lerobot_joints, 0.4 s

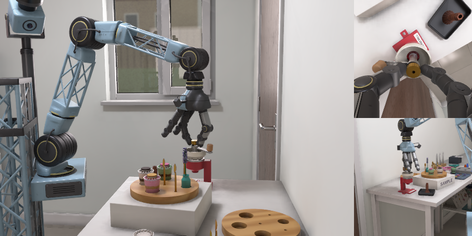R joints 26 17 -14 93 4 71 -163, 562 -379 172, 0 1 -100, -54 84 0, 24, tips 0 -24 177, 30 121 161, 0 23 179, -30 121 161. Torso joints 303. Camera 222 -1555 417, 23 96 -14, 97 -23 -1
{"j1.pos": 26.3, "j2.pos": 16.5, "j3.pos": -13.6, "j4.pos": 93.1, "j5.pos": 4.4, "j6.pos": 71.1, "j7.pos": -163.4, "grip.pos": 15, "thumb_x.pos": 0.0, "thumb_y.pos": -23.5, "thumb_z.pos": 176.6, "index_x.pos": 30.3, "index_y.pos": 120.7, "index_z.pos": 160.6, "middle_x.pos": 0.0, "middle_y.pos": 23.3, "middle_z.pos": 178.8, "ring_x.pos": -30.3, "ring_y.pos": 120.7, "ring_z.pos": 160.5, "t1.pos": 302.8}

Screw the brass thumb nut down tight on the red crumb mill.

{"j1.pos": 26.3, "j2.pos": 16.5, "j3.pos": -13.6, "j4.pos": 93.0, "j5.pos": 4.4, "j6.pos": 71.1, "j7.pos": -163.1, "grip.pos": 4, "thumb_x.pos": 0.0, "thumb_y.pos": -11.8, "thumb_z.pos": 171.5, "index_x.pos": 30.3, "index_y.pos": 110.9, "index_z.pos": 168.5, "middle_x.pos": 0.0, "middle_y.pos": 3.9, "middle_z.pos": 171.7, "ring_x.pos": -30.3, "ring_y.pos": 110.8, "ring_z.pos": 168.5, "t1.pos": 302.8}
